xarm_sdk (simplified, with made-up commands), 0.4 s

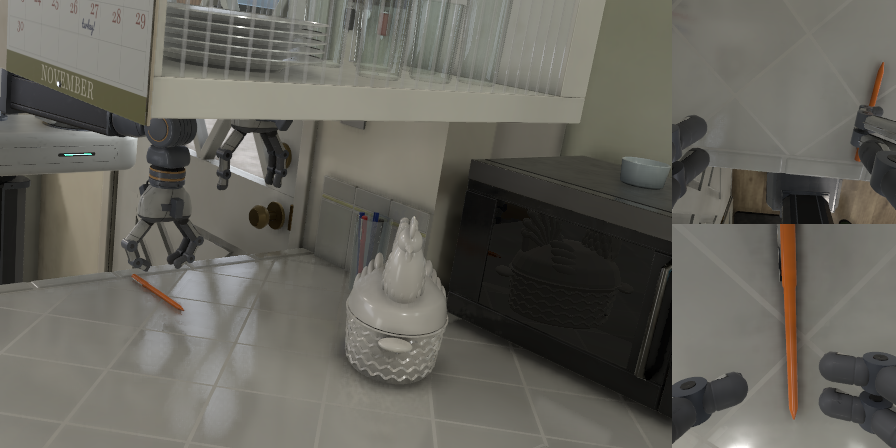R 657 17 966, 0 0 -100, 5 100 0, 40, tips 0 -30 131, 12 27 130, -12 27 130. L 684 170 1121, 0 0 -100, 0 -100 0, 97, tips 0 57 146, 12 -57 147, -12 -57 147. Camera 1768 -738 1436, -66 70 -26, 70 71 13
right.set_servo_cartesian([657.3, 17.1, 966.1, 179.8, 0.1, 177.2])
right.set_gripper_position(269)
right.move_thumb(0.0, -29.5, 130.9)
right.move_index(11.5, 27.4, 130.3)
right.move_middle(-11.5, 27.4, 130.3)
left.set_servo_cartesian([684.0, 170.3, 1120.6, -179.9, 0.1, 0.0])
left.set_gripper_position(654)
left.move_thumb(0.0, 57.5, 146.0)
left.move_index(11.5, -56.6, 147.0)
left.move_middle(-11.5, -56.6, 147.0)

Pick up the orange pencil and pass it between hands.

right.set_servo_cartesian([662.1, 23.6, 931.8, 179.7, 0.4, 177.2])
right.set_gripper_position(267)
right.move_thumb(0.0, -29.0, 129.3)
right.move_index(11.5, 27.3, 130.5)
right.move_middle(-11.5, 27.3, 130.5)
left.set_servo_cartesian([683.2, 170.3, 1120.1, -179.9, 0.1, 0.0])
left.set_gripper_position(660)
left.move_thumb(0.0, 58.3, 146.2)
left.move_index(11.5, -57.3, 146.9)
left.move_middle(-11.5, -57.3, 146.9)
